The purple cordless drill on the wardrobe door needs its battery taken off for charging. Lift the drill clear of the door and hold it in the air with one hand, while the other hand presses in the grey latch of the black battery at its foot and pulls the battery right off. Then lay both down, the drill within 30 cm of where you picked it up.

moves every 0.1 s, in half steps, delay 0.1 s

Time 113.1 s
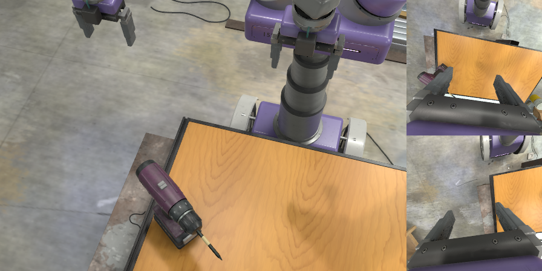C560 R430699432500600500595500470094e478619486 L532680390500600500595500470094e592616434

hold
R501504499501498501500 L501502499501498501500
R504508496503494506500 L503508497504496502500
R510516491508486512500 L506516495507494502500
R518524487512480516500 L507524493511490506500
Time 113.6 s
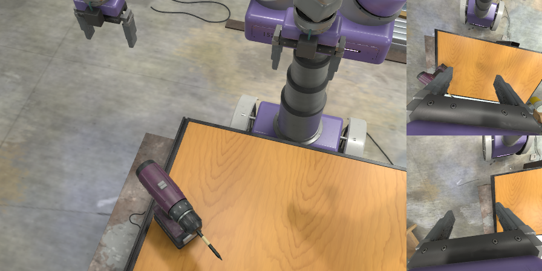C560 R431700432495600503597505475094e479619485 L532682389499600503596502472094e592616433

R520530484515476519500 L512530492515486508500
R520532484516476523500 L515536489517482509500
R519532482516474523500 L513540488519482509500
R520532484516474523500 L513540488519482509500
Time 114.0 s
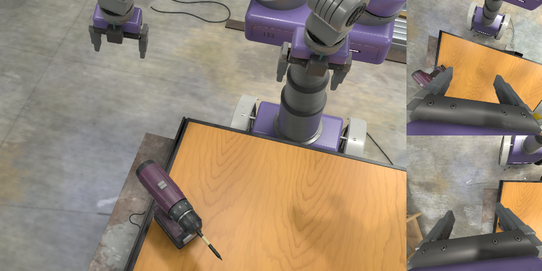C560 R435707428478597512597523495094e480619481 L535690387491598515598511485094e594619429

R520532484515474522500 L513538488519482509500
R520532484515474522500 L513538488519482509500
R522530485517474522500 L513538488518482511500
R522530485517474522500 L513538488518482511500
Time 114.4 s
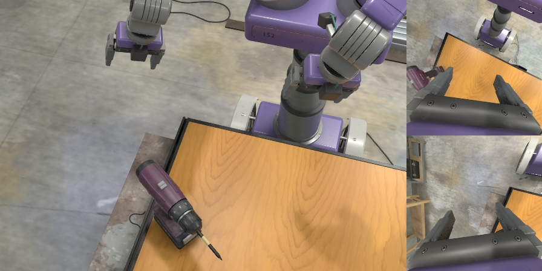C560 R440714424459589517591538518094e482620474 L538698384481594527598519501094e596622423

R522530485515474522500 L513538488518482508500
R522530483515474522500 L513538488518482508500
R522530483516474523500 L513536488519482509500
R522530483516474523500 L515536486519482509500
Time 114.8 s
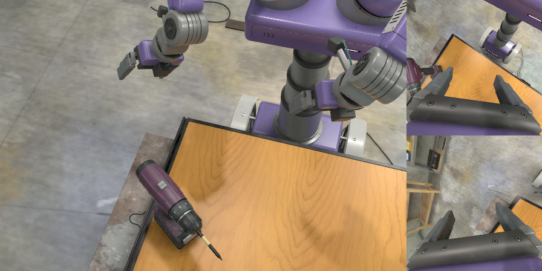C560 R445721421440578517577549540094e485623464 L541706382470588537595524518094e599627417

R523530481515474522500 L513538485519482509500
R522530483515474522500 L512538486518480511500
R521530481516474523500 L512536486518480511500
R522528480517474522500 L513536488519482509500
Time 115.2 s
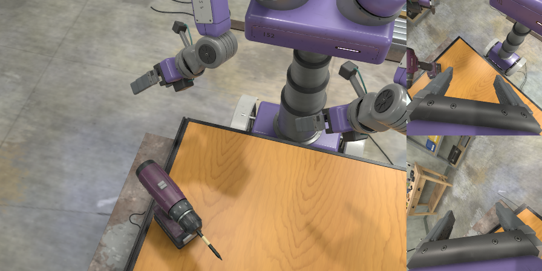C560 R450728417425565512557555560094e489628452 L544715379458579544589528536094e602634410

R524528476517474522500 L512536486518482508500
R524530476515474522500 L512536486518482508500
R522530474515474522500 L513536485519482509500
R521528473516474523500 L513536485518482511500
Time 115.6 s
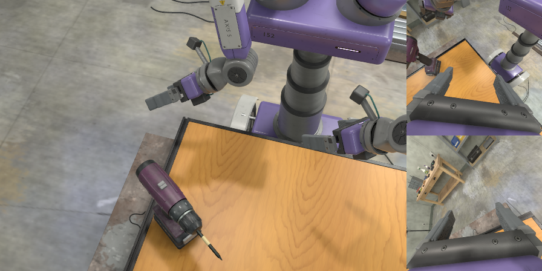C560 R455734411414550503534554577094e496637439 L547723376447569549581527552094e605642404

R521528470516474523500 L512536484518482511500
R521528467515474522500 L513536485519482509500
R521530464515474522500 L513536485519482509500
R520530463517474522500 L513536485518482508500
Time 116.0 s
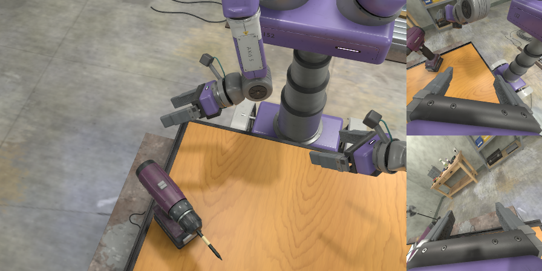C560 R459741404407535490509549587094e504648429 L550731372435557550571524566094e609652399

R519528461517474522500 L513536482518482508500
R519528455515474522500 L512536484519482509500
R517530454515474522500 L512536484518480511500
R519530453515474522500 L513536482518480511500
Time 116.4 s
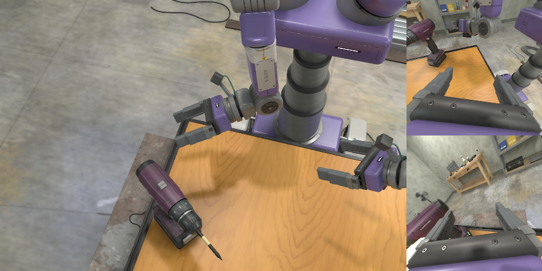C560 R464747394406521475483536592094e513661421 L552739368424546547559518578094e614663395

R518528451516474523500 L515536484519482509500
R516530447516474523500 L513536482518482508500
R516530444516474520500 L513536482518482508500
R516530444516474520500e519558491 L513534482519482509500
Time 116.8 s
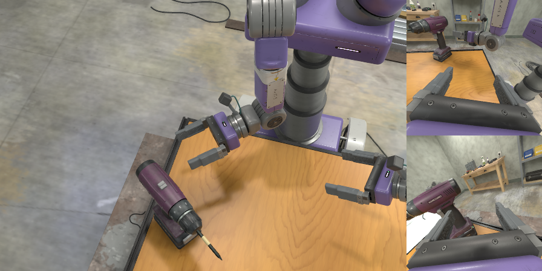C560 R467754383410509458460520590094e520674418 L555747364415534542547510588094e618675393

R515530443515474522500 L513534482517482509500
R514530441515474522500 L512530484515484508500
R509524445513478518500 L509522489511488506500
R502516455509486510500 L505514493507492505500
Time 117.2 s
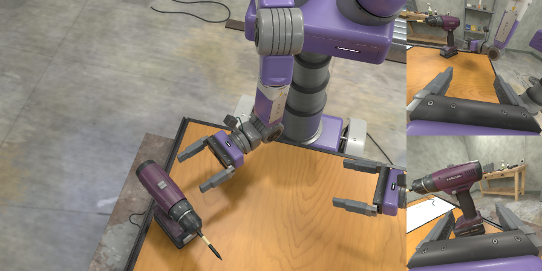C560 R470760370418501443443503582094e524686417 L558753361409524535536502593094e621685392

R498508469504492504500 L502508496504496502500
hold
hold
R500500500500500500500
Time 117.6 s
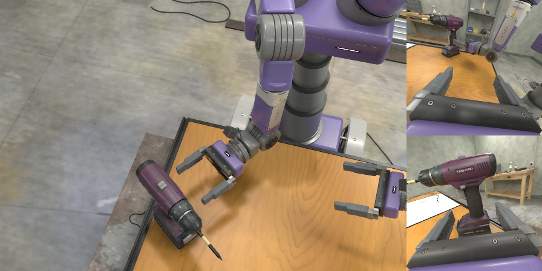C560 R470761366420500440440500580094e524688417 L558754361408523533534500594094e621687392

R500500500
R496502498
R481502488
R463504474500498500500
R442504458
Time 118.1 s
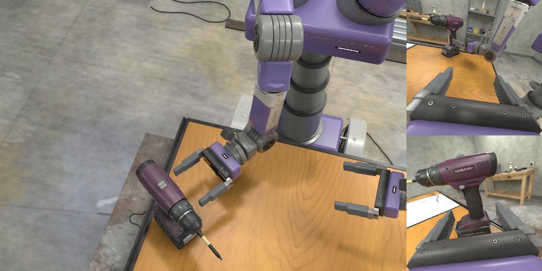C560 R466761363420500439439500580094e522689417 L558754361409523533534500594094e621687392

R430504448
R431502446
R441502454500498500460
R456500467500498500460
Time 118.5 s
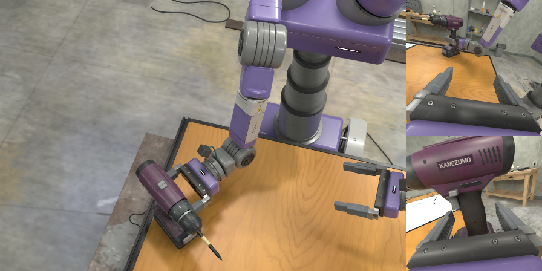C560 R451762352421499439439500579094e513695418 L558754361409523533534500594094e621687392

R474500481501500499460
R489500491501500499460
R497500497500500500460
R500500500500500500460
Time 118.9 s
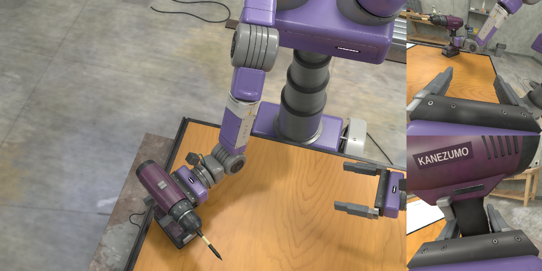C560 R448762349421500439439500579054e511697418 L558754361409523533534500594094e621687392

R501500501500500500460
R501500501500500500460
R501500501500500500490
R501500501500500500490
R501500501500500500490
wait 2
R500496500
R500488500 L499500501
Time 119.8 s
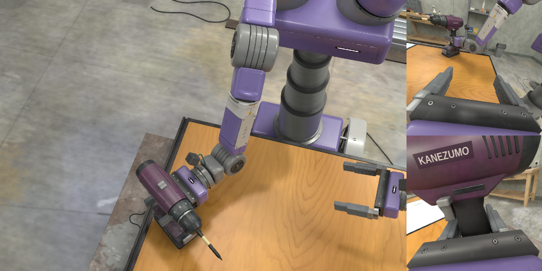C560 R448762349421500439439500579052e511697418 L558754360409523533534500594094e621687392

R503474503499498501500 L493502504
R507452502497498503500 L487502507
R521436502494494503500e510440496 L484502509
R541432509496490501500 L481504509
